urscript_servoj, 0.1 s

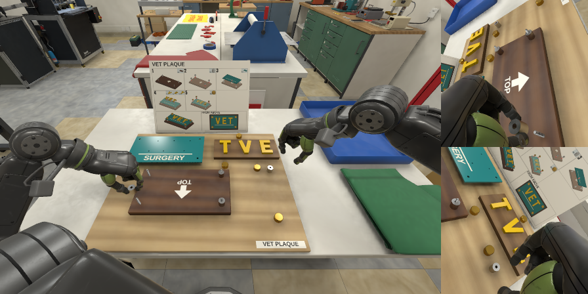R joints 86 31 -77 101 82 -65 12, 484 -6 168, 1 0 -100, 52 85 0, 17, tips 15 24 124, 16 70 126, 6 43 74, -10 40 66, -21 39 60. L joints -28 45 56 135 94 -98 -30, 247 365 107, -1 0 -100, -70 72 0, 5, tips 15 -34 124, 16 -62 125, 6 -45 63, -10 -43 56, -22 -42 51. Torso joints 409. Base. Camera 96 35 531, 65 29 -70, 40 -92 0
servoj([1.5083, 0.5399, -1.3375, 1.7625, 1.4235, -1.1420, 0.2042]) # right
rq_move(209) # right
set_thumb([0.015, 0.024, 0.124]) # right
set_index([0.016, 0.070, 0.126]) # right
set_middle([0.006, 0.043, 0.074]) # right
set_ring([-0.010, 0.040, 0.066]) # right
set_little([-0.021, 0.039, 0.060]) # right
servoj([-0.4864, 0.7934, 0.9809, 2.3521, 1.6356, -1.7109, -0.5197]) # left
rq_move(242) # left
set_thumb([0.015, -0.034, 0.124]) # left
set_index([0.016, -0.062, 0.125]) # left
set_middle([0.006, -0.045, 0.063]) # left
set_ring([-0.010, -0.043, 0.056]) # left
set_little([-0.022, -0.042, 0.051]) # left
set_torso([0.409])
set_base([0.000, 0.000, 0.0000])

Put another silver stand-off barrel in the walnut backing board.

rq_move(208) # right
set_thumb([0.015, 0.025, 0.124]) # right
set_index([0.015, 0.070, 0.126]) # right
set_middle([0.006, 0.044, 0.074]) # right
servoj([-0.4961, 0.7753, 0.9817, 2.3584, 1.6267, -1.7106, -0.5322]) # left
rq_move(255) # left
set_thumb([0.016, -0.044, 0.121]) # left
set_index([0.017, -0.052, 0.122]) # left
set_ring([-0.010, -0.043, 0.055]) # left
set_little([-0.021, -0.041, 0.051]) # left
set_base([0.000, 0.000, -0.0001])
